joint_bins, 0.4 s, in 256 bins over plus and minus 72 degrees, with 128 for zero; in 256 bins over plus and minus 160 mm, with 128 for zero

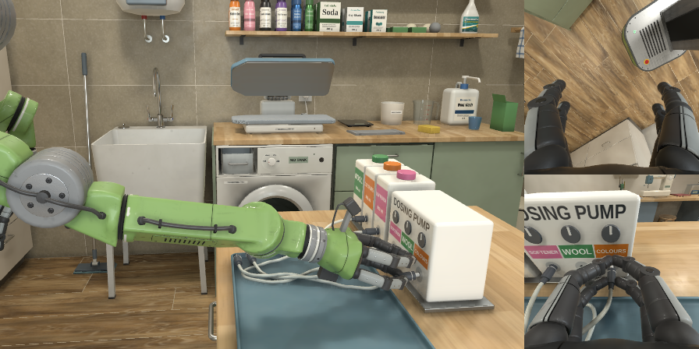R joints 74 -23 75 28 145 10 -59, 235 -801 61, 19 -94 -30, -98 -20 0, 0, tips 19 -4 147, 18 6 148, -18 11 146, -18 -13 146. L joints -40 -7 44 81 106 164 115, 385 -57 35, 0 0 -100, -86 52 0, 126, tips 18 74 147, 18 -74 147, -18 -74 147, -18 74 147. Torso joints 749. Base. Camera -464 -622 400, 96 8 -26, 8 -100 1

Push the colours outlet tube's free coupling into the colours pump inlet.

128 135 124 124 128 127 129 0 128 131 126 128 124 124 128 125 125 128 132 125 128 128 128 128 128 128 128 255 128 128 128 128 128 128 128 128 128 128 128 128 128 128 128 128
